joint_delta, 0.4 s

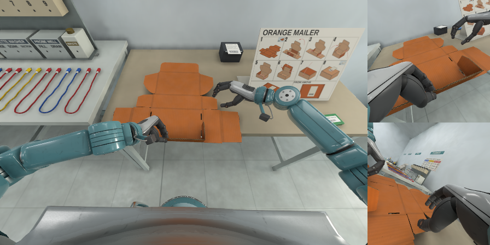R joints 39 45 -36 95 105 -39 -44, 546 -143 87, 18 57 -80, 55 62 57, 40, tips 15 19 124, 21 74 125, 4 74 125. L joints 47 48 -67 139 23 -73 93, 385 73 56, -6 -47 -88, -100 -1 7, 0, tips 13 -32 123, 20 -42 120, 4 -49 125. Torso joints 259. Base. Head 1 57. Camera 157 1 500, 55 1 -84, 2 -100 0

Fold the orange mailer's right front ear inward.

R513446572363617321196501t500500500i500500500m500500500 L457503477516387508513500t506466484i499514490m501511493
